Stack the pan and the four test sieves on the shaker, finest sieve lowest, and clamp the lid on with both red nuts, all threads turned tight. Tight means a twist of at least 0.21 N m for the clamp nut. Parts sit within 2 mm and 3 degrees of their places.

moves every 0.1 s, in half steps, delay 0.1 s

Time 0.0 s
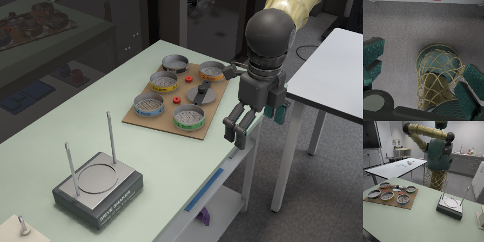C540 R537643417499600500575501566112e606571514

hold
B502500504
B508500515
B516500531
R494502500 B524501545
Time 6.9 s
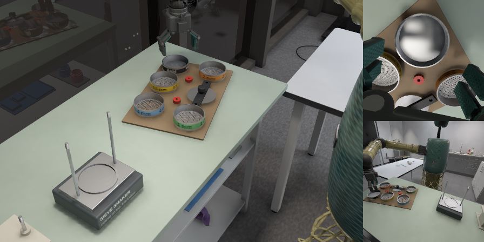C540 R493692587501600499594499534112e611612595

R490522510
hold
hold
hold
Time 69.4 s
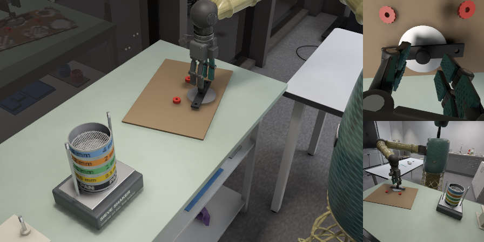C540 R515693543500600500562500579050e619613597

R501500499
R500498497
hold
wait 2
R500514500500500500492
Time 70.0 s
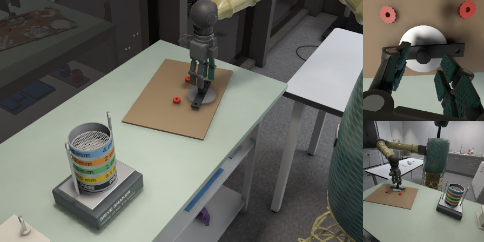C540 R515693543500600500562500579050e619613597

R499526499
R499534499
R500532497
R501528499
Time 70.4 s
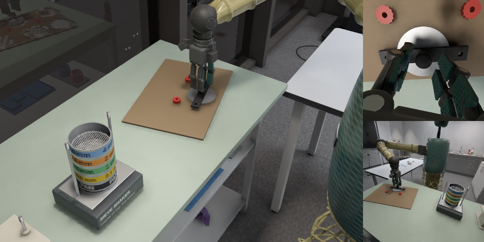C540 R514698543501600500562500579042e618614597

R501524499e503514503
hold
R499504499
R499498499
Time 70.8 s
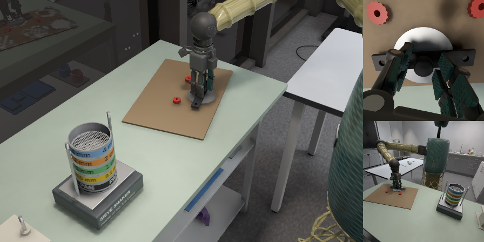C540 R515703543501600500562500579042e618617597

R500498497500500500475
hold
R500500500
hold
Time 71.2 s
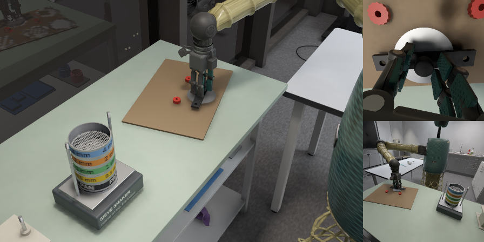C540 R515703543500600500562500579030e617617597

hold
hold
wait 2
R499480499501500501490
R499458499
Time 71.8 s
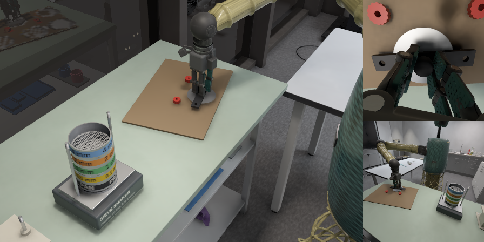C540 R515703543500600500562500579025e617617597

R496428493500502500500
R493408484
R481404469500504500500
R468414450500506500500e456466487
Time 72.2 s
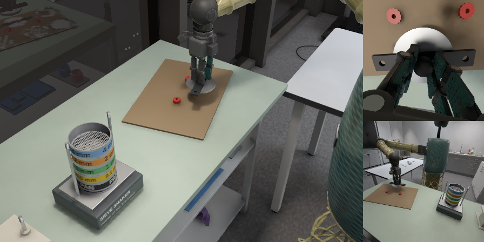C540 R513687541499600500563500578025e619612596

R457430433501506499500e435466482
R452444424501506499500e420466475
R449450419500506500500
R450452417
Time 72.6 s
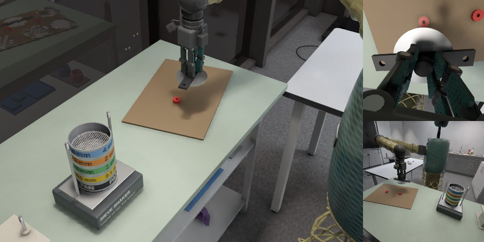C540 R504673526500600501566499575025e606604592

R449452419500504500500
R449454419500506500500
R449454419499506501500
R449452419499506501500e424472454
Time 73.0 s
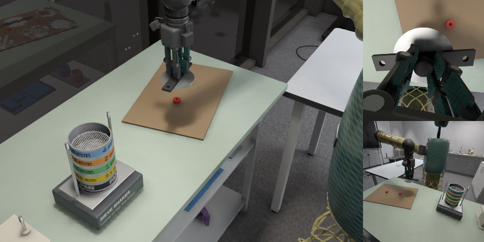C540 R493663509500600500569499572025e588595584

R449452419500506500500
R449454419500506500500
R450454417
R450454417500504503500
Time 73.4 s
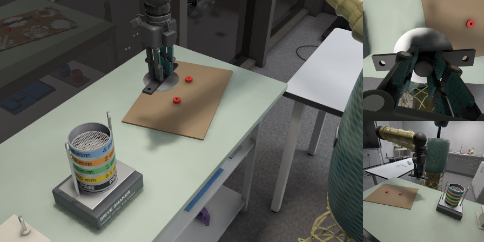C540 R481653491501600500572499569025e571588573

R449456419500506503500
R447458417500506500500
R447462414500506500500
R446468413500506503500
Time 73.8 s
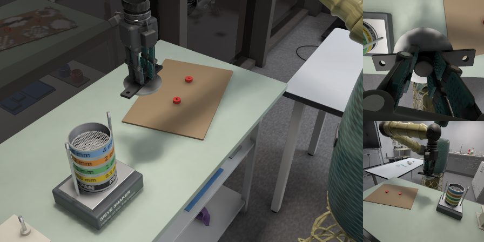C540 R470643473501600500575499566025e557581558

R446476413500506503500e439490426
R445480412499506501500
R443488410500504500500
R443494410501506501500
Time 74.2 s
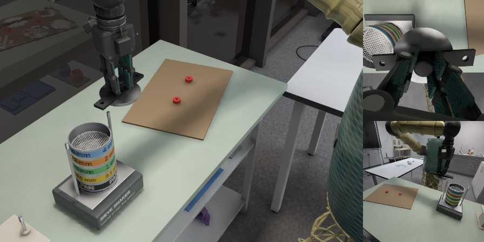C540 R458638454501600500578500563025e543578542

R446498410500506503500
R447500414500504503500
R458508434499504501500
R472514457
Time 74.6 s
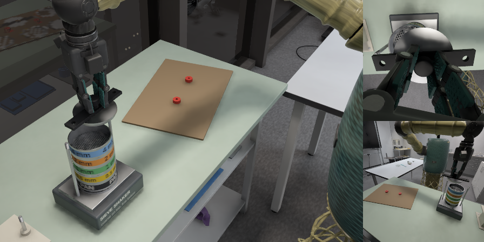C540 R446638435501600500580499560025e531578522

R488510481500502503500
hold
hold
hold
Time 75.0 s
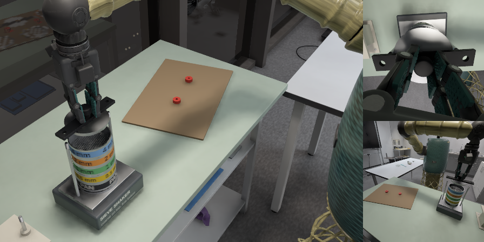C540 R444640431500600500581500559025e528579516

R500498500
R500504500
R500512500
R500520500
R500524500
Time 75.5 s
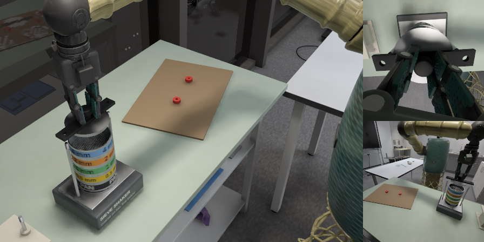C540 R444642431500600500581500559025e528580516

R501518499
hold
R500500500
hold
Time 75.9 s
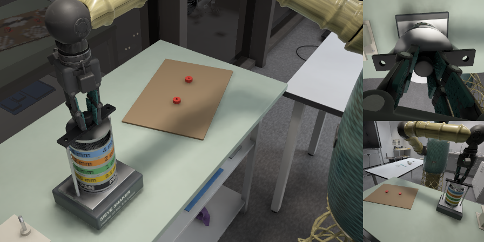C540 R444645431500600500581500559025e527582517

hold
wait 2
R503498500
hold
hold
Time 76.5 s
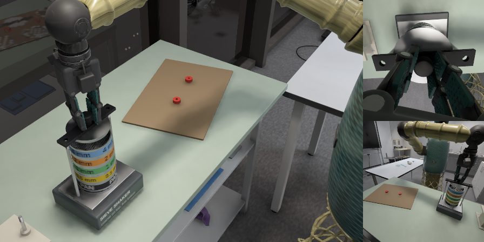C540 R444646431500600500581500559025e527582517

hold
R500500500
R500506500
R500510500
R500510500
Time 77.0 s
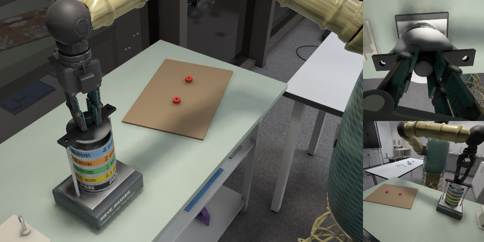C540 R444646431500600500581500559025e527582517

R501508499
R501508499
R500510500
R500510500
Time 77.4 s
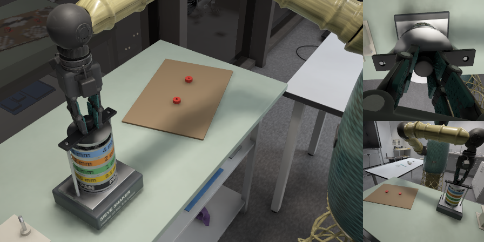C540 R444649431500600500581500559025e527583517

R500510500
R501508499
R501508499
R501508499
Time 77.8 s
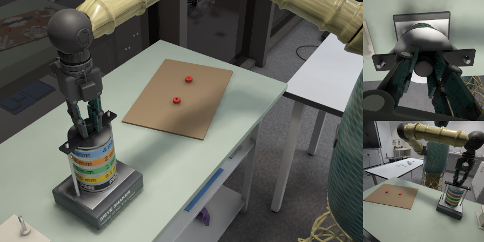C540 R444651431500600500581500559025e526584517

R500506500
hold
hold
R500502500500500500519
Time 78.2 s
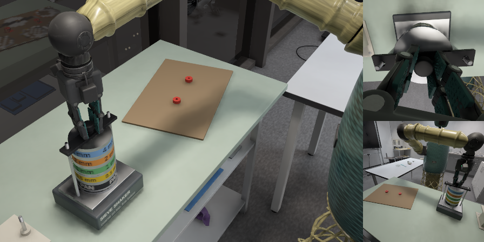C540 R444652431500600500581500559025e526585518

hold
hold
hold
R501490499
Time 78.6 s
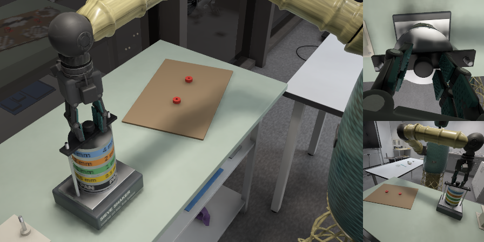C540 R444653431500600500581500559044e526585518

R501470499
R503442503
R506416511
R514414531
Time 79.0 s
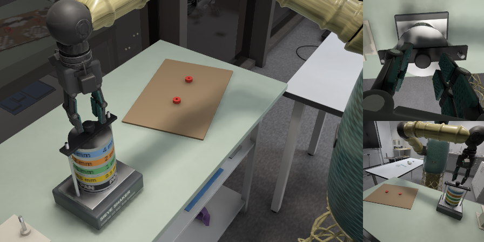C540 R444644432500600500581500559044e527582518

R529438561
R540470584
R545500595
R547522597
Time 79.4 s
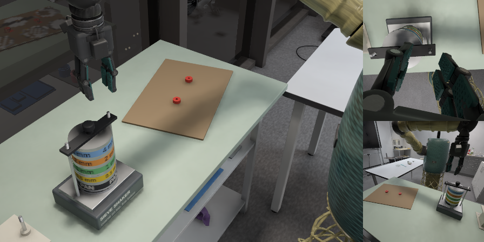C540 R451633446499600500581501559044e535576527

R544538594
R543546590500500497500
R541550588
R541554588
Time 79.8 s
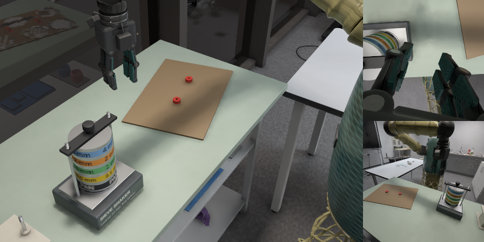C540 R460641466499600500581501559044e546579546

R541556585
R540558584
R538558583
R541556583
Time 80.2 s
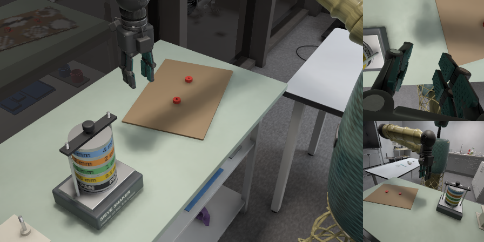C540 R469654485500600500581501559044e558586561

R541556583
R540556584e559540555
R540558584
R538558583
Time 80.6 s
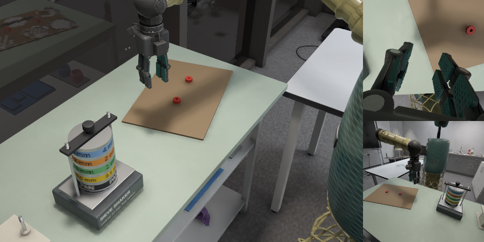C540 R478667504500600500581500559044e571593574

R540556581
R540558581
R540558581
R539564577
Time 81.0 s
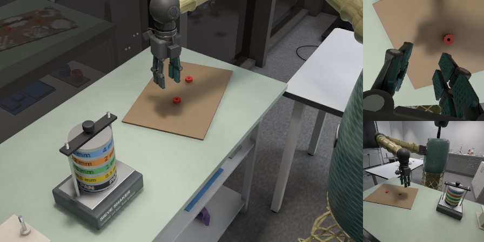C540 R487680522500600500581500559044e585601584

R532574564e546544528
R522578546
R510568524
R503544509
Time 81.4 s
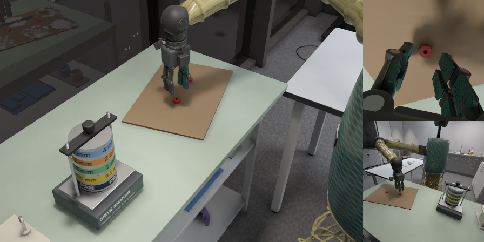C540 R493696535500600500581500559044e595609590

R501520499
hold
hold
R500498500
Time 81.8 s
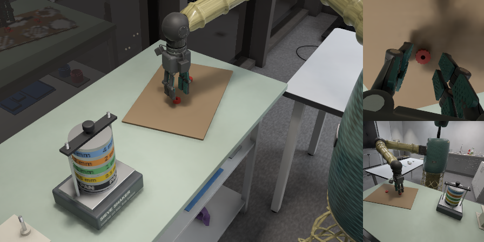C540 R493700535500600500581500559044e595612590

R500506500500500500492
R501524499
R500538497
R500538497
R501530499
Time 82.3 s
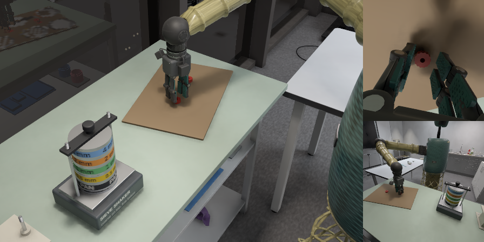C540 R493704535500600500581500559036e594613590

R501514499
hold
hold
R500498500500500500486
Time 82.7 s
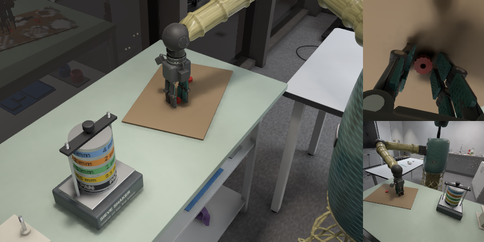C540 R493708535500600500581500559036e593615590

hold
hold
R500500497
hold
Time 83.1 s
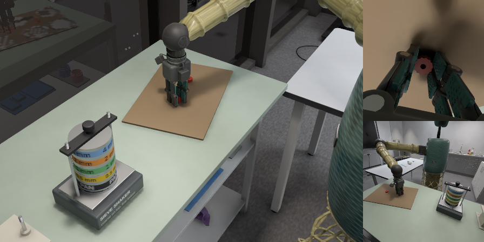C540 R493708535500600500581500559025e593615590

R501500499500500500495
R500498500
hold
hold
R499482499
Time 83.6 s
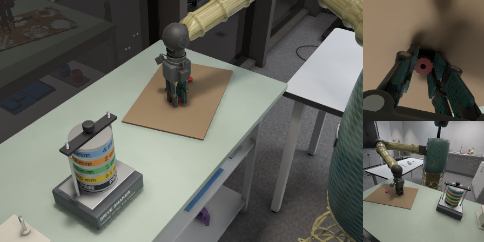C540 R493708535500600500581500559025e593615590

R500458497500498500500
R499430493500494500500e508478500
R493412484500488500500e501470496
R482408467500480500500e486462488
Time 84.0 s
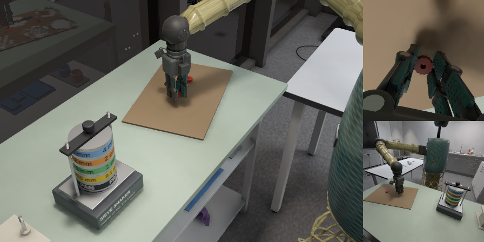C540 R493700534500600500580500560025e595612590

R474416447501474499500e464464480
R466432430501470499500
R460446419499470499500
R457454416500472500500
